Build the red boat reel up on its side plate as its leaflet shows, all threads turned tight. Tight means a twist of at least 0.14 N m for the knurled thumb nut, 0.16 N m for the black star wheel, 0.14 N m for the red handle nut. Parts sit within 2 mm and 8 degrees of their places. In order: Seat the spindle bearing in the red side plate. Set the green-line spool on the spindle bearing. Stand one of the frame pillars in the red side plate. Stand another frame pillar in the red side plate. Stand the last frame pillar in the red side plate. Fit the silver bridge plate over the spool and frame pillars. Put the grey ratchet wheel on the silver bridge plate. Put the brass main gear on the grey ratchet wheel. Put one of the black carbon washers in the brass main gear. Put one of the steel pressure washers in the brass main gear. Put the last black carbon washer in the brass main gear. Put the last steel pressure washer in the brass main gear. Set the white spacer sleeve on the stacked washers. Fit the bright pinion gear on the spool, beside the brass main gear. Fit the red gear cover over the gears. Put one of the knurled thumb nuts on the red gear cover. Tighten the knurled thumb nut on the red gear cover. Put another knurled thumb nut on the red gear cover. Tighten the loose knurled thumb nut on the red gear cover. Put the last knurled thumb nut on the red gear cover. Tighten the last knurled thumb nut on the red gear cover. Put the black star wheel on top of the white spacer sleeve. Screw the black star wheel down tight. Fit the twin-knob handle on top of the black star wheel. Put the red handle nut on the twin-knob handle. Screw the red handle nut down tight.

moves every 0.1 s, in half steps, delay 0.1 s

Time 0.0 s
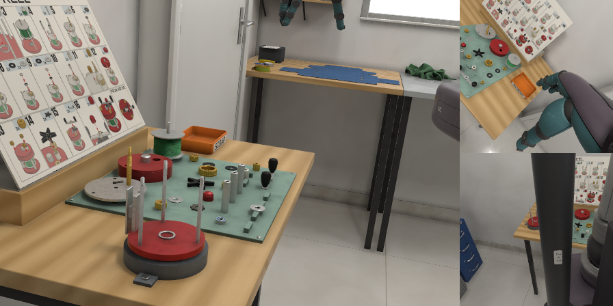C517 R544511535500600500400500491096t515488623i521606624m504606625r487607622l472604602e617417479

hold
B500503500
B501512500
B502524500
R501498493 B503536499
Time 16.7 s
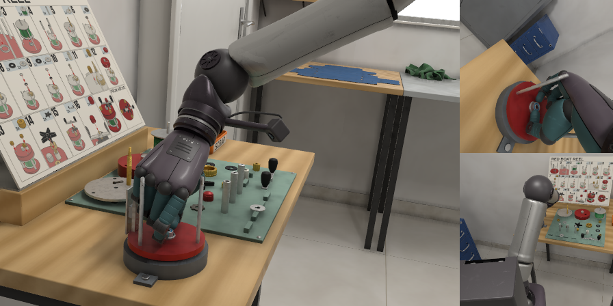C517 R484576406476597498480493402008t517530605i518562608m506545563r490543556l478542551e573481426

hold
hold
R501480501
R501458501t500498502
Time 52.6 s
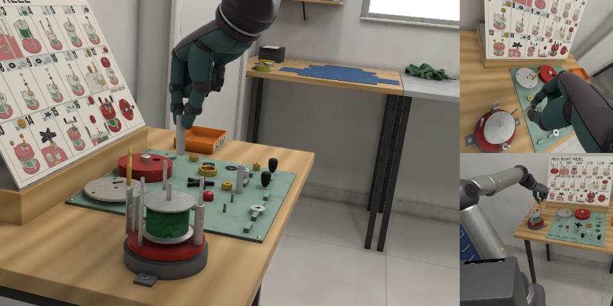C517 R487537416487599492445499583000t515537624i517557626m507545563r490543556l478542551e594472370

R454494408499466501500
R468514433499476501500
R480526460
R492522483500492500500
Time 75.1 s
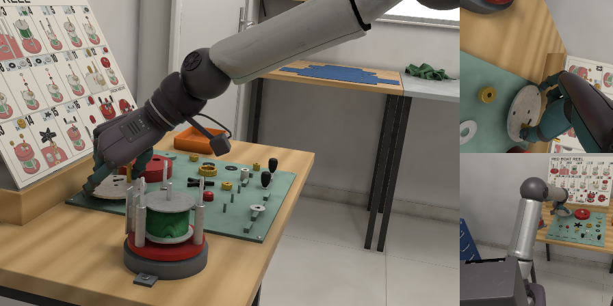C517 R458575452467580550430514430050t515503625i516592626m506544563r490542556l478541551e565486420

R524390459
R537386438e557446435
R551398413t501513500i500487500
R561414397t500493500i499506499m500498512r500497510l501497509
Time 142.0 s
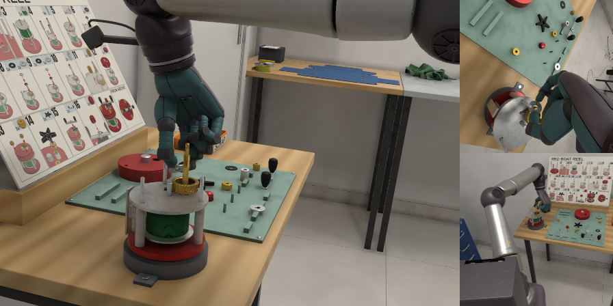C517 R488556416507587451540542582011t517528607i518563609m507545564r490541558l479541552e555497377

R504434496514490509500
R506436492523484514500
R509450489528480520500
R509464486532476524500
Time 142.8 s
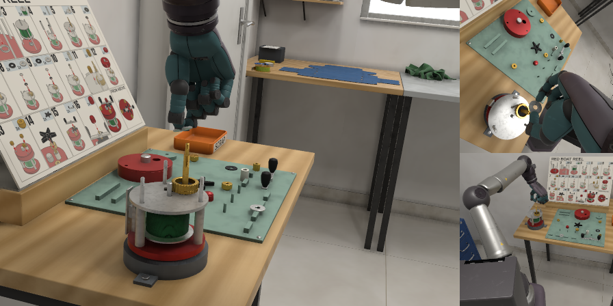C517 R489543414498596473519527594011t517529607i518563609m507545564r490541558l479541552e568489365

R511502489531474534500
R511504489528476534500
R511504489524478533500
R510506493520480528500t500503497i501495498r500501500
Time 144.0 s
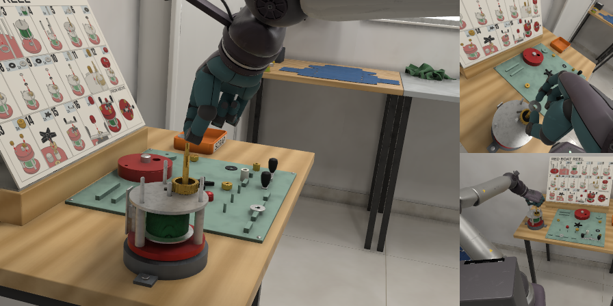C517 R490544412470595496490501600010t517529606i518563609m507544567r490542560l478540554e591484350

hold
R503502503501500496500
R504506501504500493500
R504510501504500493500
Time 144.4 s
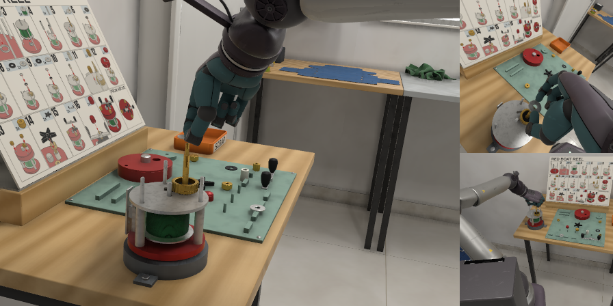C517 R490545412470595497490500600010t517529606i518563609m507544567r490542560l478540554e591484349

R501512501
R501512501
R501514501
R503514503
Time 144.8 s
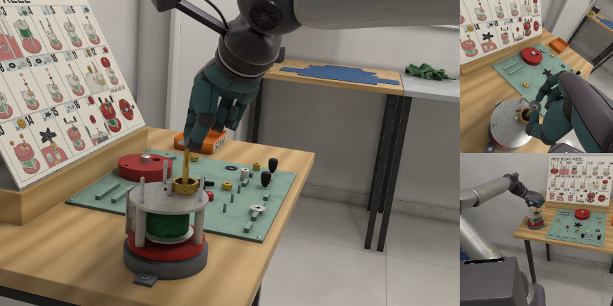C517 R491547412473596499490499600010t517529606i518563609m507544567r490542560l478540554e590486349

R503514503
R503512503t500501499i501495497m500500501l501500501
R501512501
R501512501
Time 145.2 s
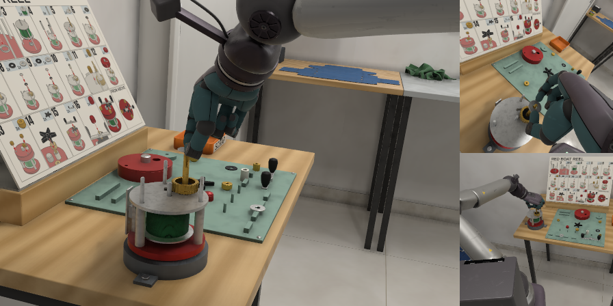C517 R491549412473596499490498600010t517529607i518563609m507544568r490542560l479540555e590486348

R501512501
R501510501
Re496508493
hold
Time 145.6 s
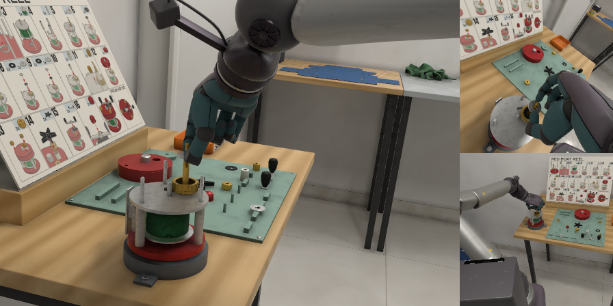C517 R491551412473596499490499600010t517529607i518563609m507544568r490542561l479540555e589487348

hold
hold
hold
R503510503
R503522503
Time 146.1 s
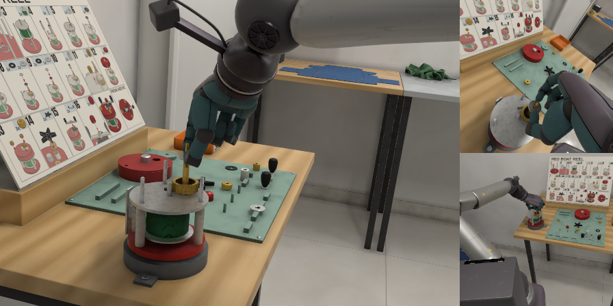C517 R491551411473596499490498600010t517529607i518563609m507544568r490542561l479540555e589488347

R503532503
R503536503
R501534501
R501528501i500497499
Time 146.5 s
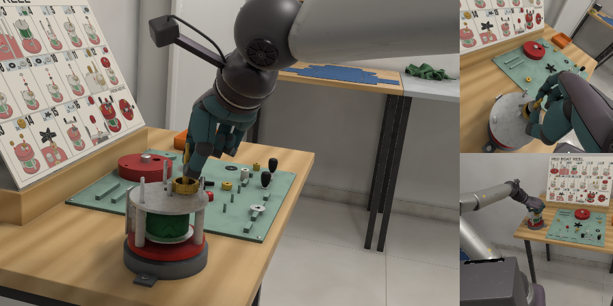C517 R491556412473596499490499600010t517529607i518563609m507544568r490542561l479540555e588489346

R501518501t500501500i500499500
Rt500499500i500501500
Rt500496500i500503500
Rt500494501i500506499
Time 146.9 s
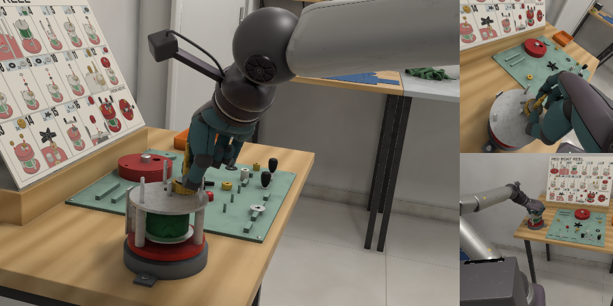C517 R491559411473596499490498600010t517528607i518563609m507544568r490542561l479540555e587490345

Rt499494500i499506499m500500503r500500502l500500502
Rt499495500m500500504l500499503
Rm500500505l500498503
Rt500501500r500500502l500499503
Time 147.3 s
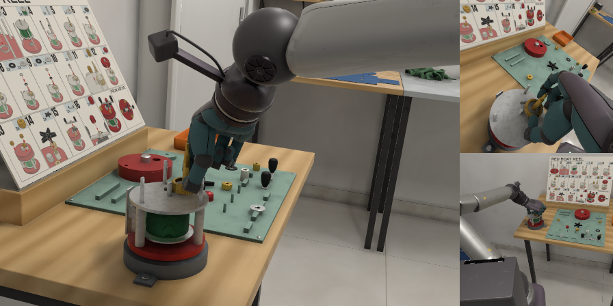C517 R491559411473596499490499600020t516522607i517570608m507544571r490542562l479540557e587490345

Rt501503500r500500502
hold
Rr500499501
Rr500499501
hold
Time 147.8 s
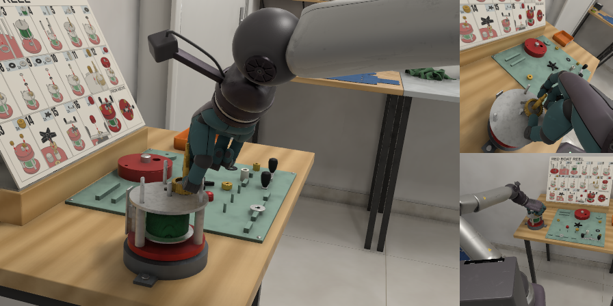C517 R491559411473596499490498600018t517524607i517570608m507544574r490541565l478539559e587490345

Rm500500501r500499501
hold
R503496503t499498500i499502500
R501476504
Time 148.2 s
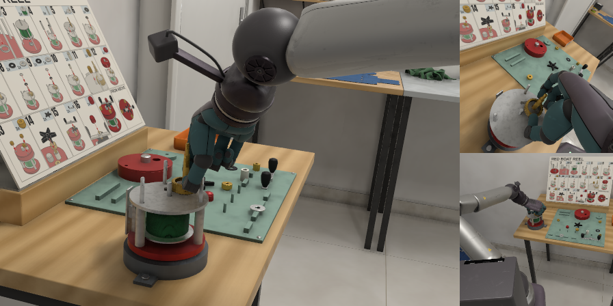C517 R491559411473596499490498600018t517524607i517570608m507544574r490540566l478539559e587490345

R503450506
R503416511
R507394521
R510382544
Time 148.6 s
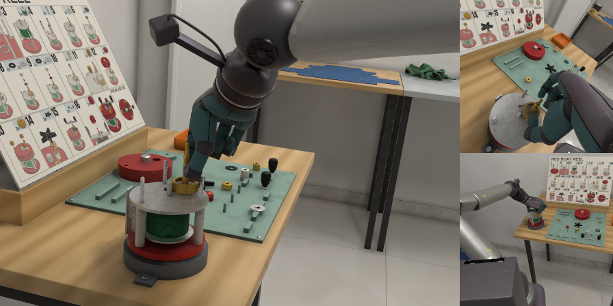C517 R491553412473596499490498600021t516522607i517572608m507544575r490540566l478539559e588488347

R514388571
R519418602499500501500
R525454625
R526494637
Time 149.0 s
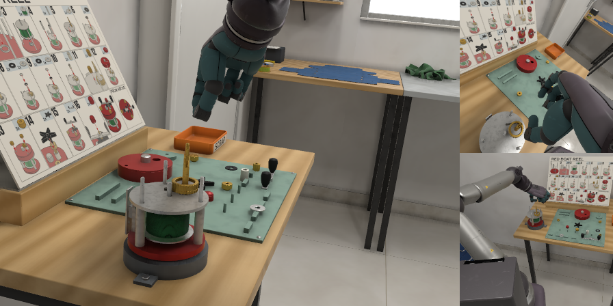C517 R492537420473596499490499599021t516522607i517572608m507544575r490540566l478539559e591482354

R528524642500500503500
R528548639
R528562636500500503500
R528574630
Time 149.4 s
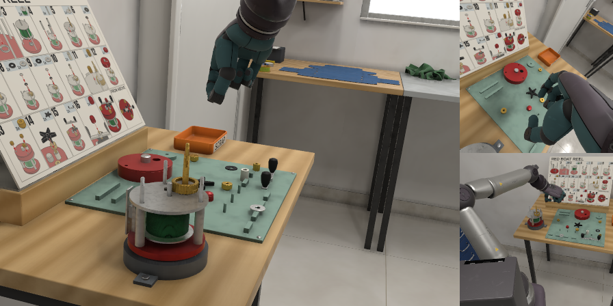C517 R496538441472596498490499599021t516522607i517572608m507544575r490540566l478539559e587478364

R526580629500500503500
R526584626
R526584626500500503500
R525584625
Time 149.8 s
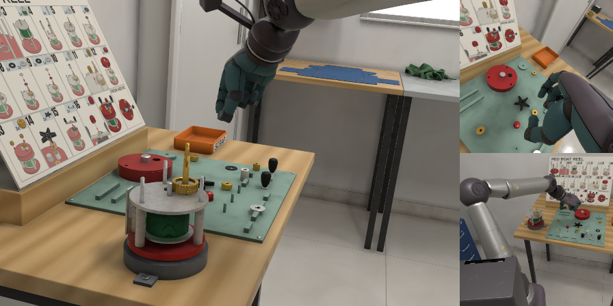C517 R500550461471596497490500599021t516522607i517572608m507544575r490540566l478539559e580477374

R525586625
R526586623500502503500
R526584620
R525578610
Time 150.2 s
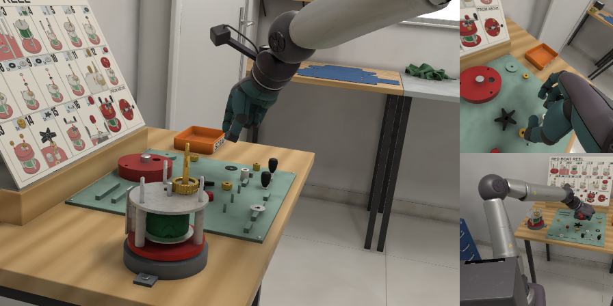C517 R503563480471596497490500599021t516522607i517572608m507544575r490540566l478539559e572478389

R521570598500500503500
R517556576
R512542555
R507526533
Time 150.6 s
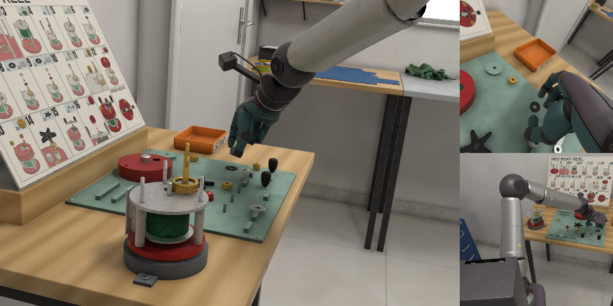C517 R506574496470595497490500599021t516522607i517572608m507544575r490540566l478539559e567481405

R504512516
hold
hold
hold
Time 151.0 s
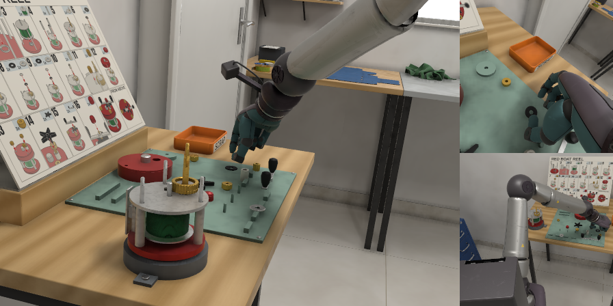C517 R507577500469595497490500599021t516522607i517572608m507544575r490540566l478539559e566482409

hold
hold
hold
R503498497
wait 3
R499516499
R499530499
R500538497
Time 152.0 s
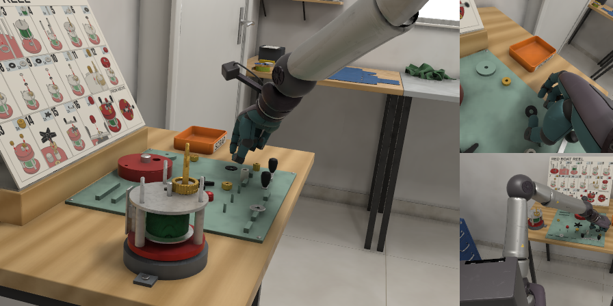C517 R507578500469595497490500599021t516522607i517572608m507544575r490540566l478539559e566482409

R501534499499500501500
R501522499
hold
R501504499
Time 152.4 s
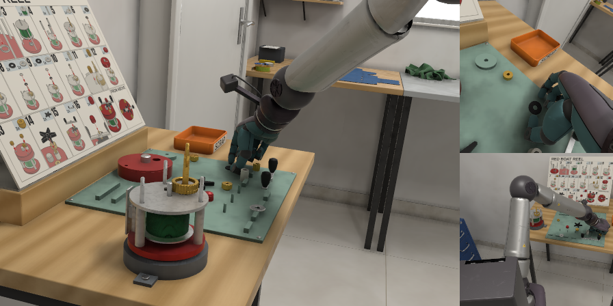C517 R507583499469595497490500599021t516522607i517572608m507544575r490540566l478539559e564484411

Rt501505500i501495500
hold
Ri501495500
Ri500495500
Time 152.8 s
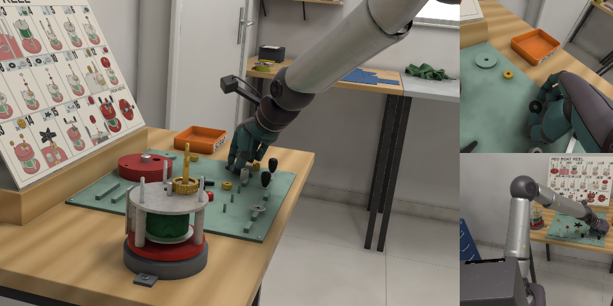C517 R507584499469595497490500599015t517526606i517568608m507544575r490540566l478539559e565484411

Ri500495500
Rt500502500i501495500
Rt500503500i501495500
Rt500504500i501495500
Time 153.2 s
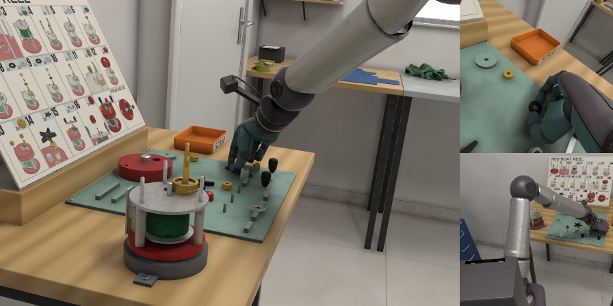C517 R507584499469595496490500599011t518527607i518563608m507544575r490540566l478539559e565484411

Rt500501499i500498499m500500499
Rt500504498i500496497m500500497r500500497l501500498
hold
Rm500500497r500500497l501500497
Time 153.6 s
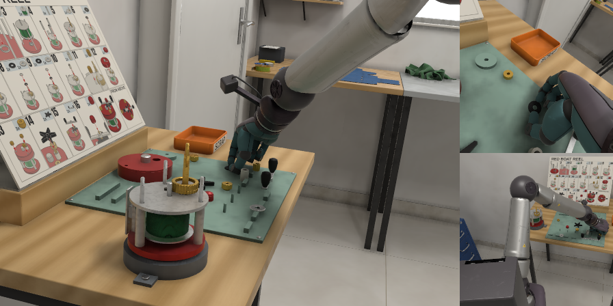C517 R507584499469595497490500599010t518528607i518563608m507544573r490540565l479539558e564484411

Rm500500497r500500497l501500497
hold
Rt499502498m500500497r500500497l500500498
hold
Rm500500497r500501498l500501498
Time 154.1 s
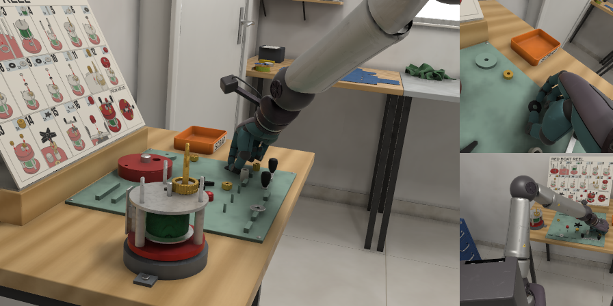C517 R507584499469595497490500599010t518529607i518563608m507544568r490540560l479539555e564484411

hold
Rm500500497r500501498
hold
R501494499m500501499r500501499l500501499
R501486499
R500470494t499501499i501496498r499502499
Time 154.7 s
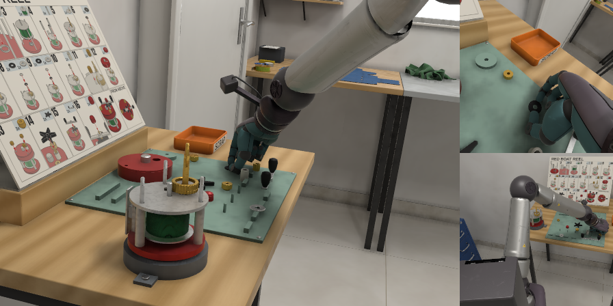C517 R507583499469595497490500599010t518529607i518563608m507544565r490541558l479541553e564484411

R499454484500500500500t499500499m500500501r499501500l500500501
R493438459m500499502r500500502
R488430431l500499502
R482426400i500497499m500500502
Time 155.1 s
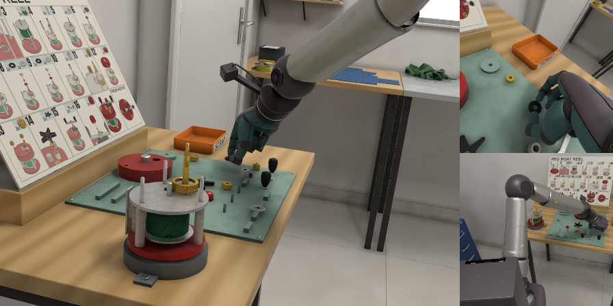C517 R506577496469595497490500599011t517528607i518563608m507544566r490542559l478541553e566482408

R481426378
R478428367
R477432360
R477436357t500502499l501500500
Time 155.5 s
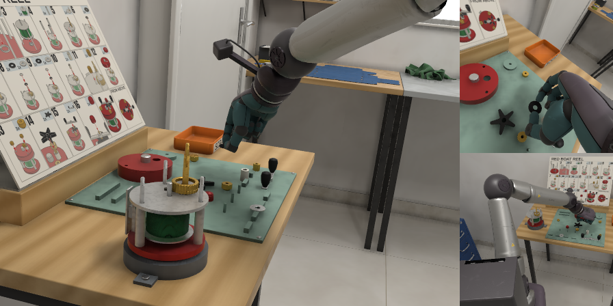C517 R503566478469595497490500599011t517528606i518563608m507544568r490542560l478540554e571479391

R475440356t500503499i501496499m500500499e547504383
R475440353i501495498r500500499l500501499
R475442353t500504498m500500498
R474444351t500503498m500500498r499501498l500501498
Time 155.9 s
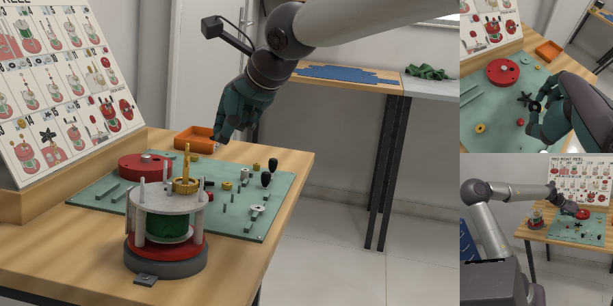C517 R499556456469595497490500599010t517528607i518563608m507544567r490542559l478541554e578479373

R474446351
R474448351
R474452354
R477460363
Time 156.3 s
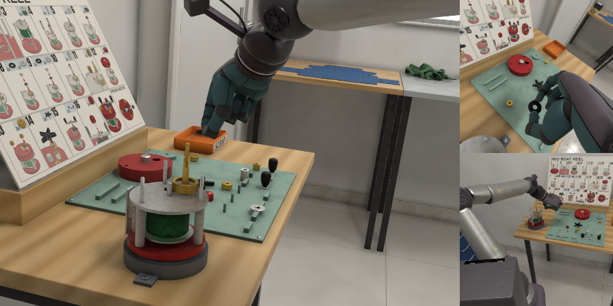C517 R494548433469595497490500600010t518529607i518563608m507544565r490542558l478541552e586481359

R479472380
R485486405
R489500432t500502498
R495506460t500501498i501496498m500500501r500500501l501499501
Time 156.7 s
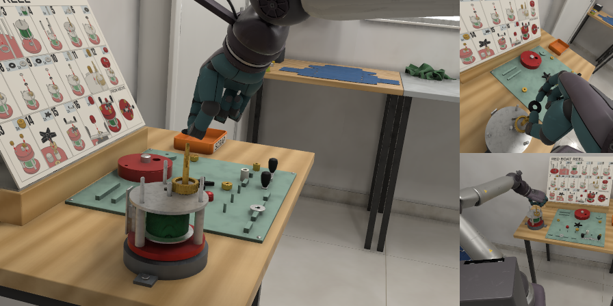C517 R491544415469595497490500600010t518529607i518563608m507544565r490542558l478541552e591484350

Rm500500502
Rt499501499r500499502l501499502
Rm500500502
hold
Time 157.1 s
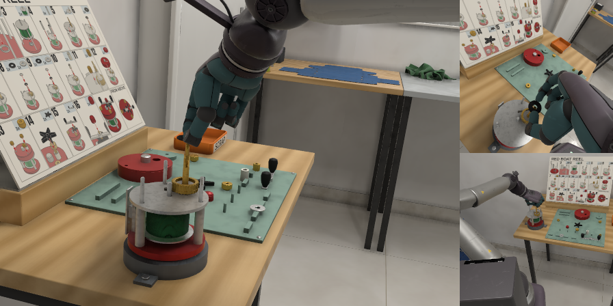C517 R490545411469595497490500599010t518528607i518563608m507544567r490542559l479540554e591486348

hold
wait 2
R503498506
hold
hold
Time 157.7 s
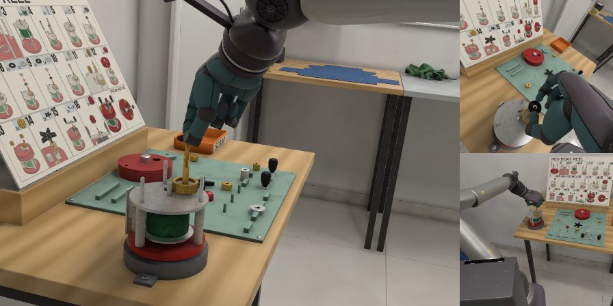C517 R490545411469595497490500599010t517528607i518563608m507544568r490541560l479540554e591486348

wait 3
R501502504
R503504506
R503508506
R503510503
